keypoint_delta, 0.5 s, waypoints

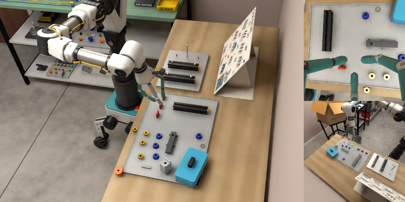R -78 1164 1115, 28 96 5, -66 23 -72, 31, tips 0 -22 199, 19 11 200, -19 11 199. Base. Camera 1375, -7 72 69, 100 9 0

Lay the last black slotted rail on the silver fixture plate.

R476553486505490522511498534t500500500i501500500m499501501 B500500500
